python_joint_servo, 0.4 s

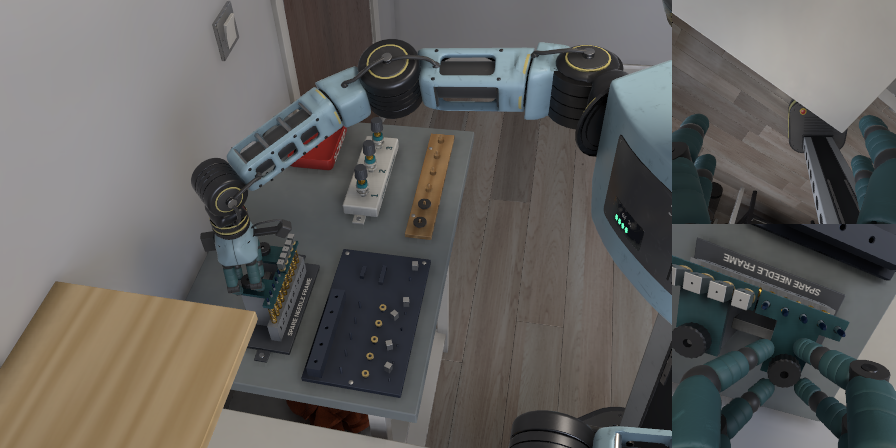R joints 90 41 -107 54 -80 76 116, 593 -365 109, 0 0 -100, 26 97 0, 14, tips 18 -15 131, 19 15 131, -19 16 131, -19 -16 131. L joints 151 46 -147 109 -55 75 -52, 442 260 285, 0 0 -100, 0 -100 0, 112, tips 19 66 131, 19 -66 131, -19 -66 131, -19 66 131. Torso joints 777. Base. Camera 628 460 1072, -16 -66 -73, -93 35 -11
right.servo_j([1.577, 0.719, -1.875, 0.939, -1.388, 1.329, 2.033])
right.gripper.move(0.014)
right.move_thumb(0.018, -0.015, 0.131)
right.move_index(0.019, 0.015, 0.131)
right.move_middle(-0.019, 0.016, 0.131)
right.move_ring(-0.019, -0.016, 0.131)
left.servo_j([2.631, 0.810, -2.563, 1.898, -0.967, 1.313, -0.914])
left.gripper.move(0.112)
left.move_thumb(0.019, 0.066, 0.131)
left.move_index(0.019, -0.066, 0.131)
left.move_middle(-0.019, -0.066, 0.131)
left.move_ring(-0.019, 0.066, 0.131)
torso.move(0.777)
base.move(0.000, 0.000, 0.000)

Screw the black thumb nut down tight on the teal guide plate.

right.servo_j([1.552, 0.717, -1.827, 0.926, -1.416, 1.347, 1.032])
right.gripper.move(0.015)
right.move_index(0.019, 0.016, 0.131)
right.move_middle(-0.019, 0.015, 0.131)
right.move_ring(-0.019, -0.015, 0.131)
left.servo_j([2.632, 0.810, -2.562, 1.897, -0.966, 1.315, -0.914])
